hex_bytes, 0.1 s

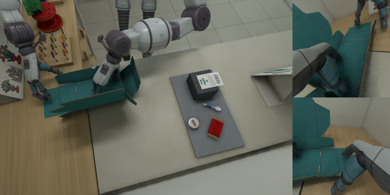R -421 772 399, 39 91 -9, -20 -1 -98, 119, tips 21 -13 152, 30 128 154, 6 129 154. L -172 791 405, -1 100 -1, 51 1 86, 98, tips 21 2 153, 30 -116 155, 6 -117 154. Base. Camera 1633, 4 92 40, 100 -4 0

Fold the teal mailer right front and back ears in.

80080080080080080000080080080080080080080080080080080080080080080031A800800800800800800800800800800800800
